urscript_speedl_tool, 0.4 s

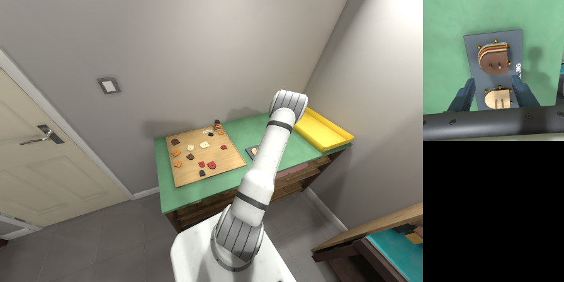R 402 662 680, 0 100 0, 33 0 -94, 58. Base. Head -25 45. Camera 1578, 0 71 71, 100 0 0

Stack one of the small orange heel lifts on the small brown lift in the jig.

speedl(in_tool([-0.218, -0.030, -0.017, 0.01, 0.01, 0.18]), a=5)
rq_move(121)
set_base([0.000, 0.000, 0.000])
set_head([0.00, 0.00])
